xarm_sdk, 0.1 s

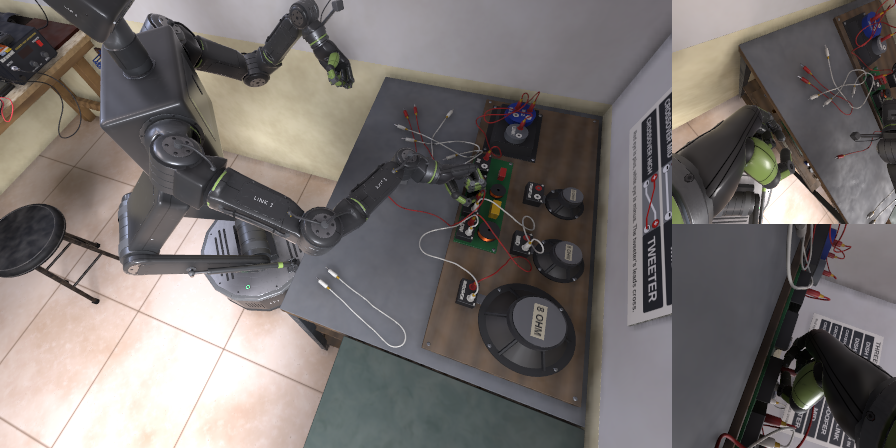R 687 -399 42, 34 -86 -38, 94 34 6, 0, tips 14 37 105, 19 56 109, 6 45 63, -10 43 56, -22 42 51. L 475 51 121, -16 -87 -46, -68 -24 69, 4, tips 17 -33 107, 18 -61 108, 7 -43 74, -10 -40 66, -21 -40 59. Base. Camera 256 -732 807, 7 47 -88, 94 -32 -9
right.set_servo_cartesian([687.4, -398.8, 41.6, 171.4, 67.3, 102.0])
right.set_gripper_position(0)
right.move_thumb(13.8, 36.5, 105.2)
right.move_index(18.9, 55.6, 108.5)
right.move_middle(6.4, 44.7, 63.0)
right.move_ring(-10.0, 43.2, 56.2)
right.move_little(-21.8, 41.6, 50.9)
left.set_servo_cartesian([474.9, 50.8, 120.5, 123.4, -33.8, -30.5])
left.set_gripper_position(35)
left.move_thumb(17.4, -33.2, 106.5)
left.move_index(18.0, -61.1, 107.6)
left.move_middle(6.6, -43.3, 73.7)
left.move_ring(-9.6, -40.2, 65.6)
left.move_little(-21.4, -39.5, 59.2)
base.move(0.0, 0.0, 0.0)

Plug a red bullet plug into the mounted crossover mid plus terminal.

right.set_servo_cartesian([686.4, -397.8, 36.9, 173.2, 67.1, 103.8])
right.move_thumb(17.8, 49.5, 98.2)
right.move_index(20.9, 41.6, 99.5)
right.move_ring(-10.1, 43.4, 56.0)
right.move_little(-21.4, 41.6, 50.8)
left.set_servo_cartesian([476.0, 50.3, 119.9, 123.4, -33.7, -30.5])
left.set_gripper_position(33)
left.move_thumb(17.3, -32.6, 106.4)
left.move_index(18.0, -60.9, 107.6)
left.move_middle(6.6, -43.7, 73.1)
left.move_little(-21.0, -39.5, 58.7)
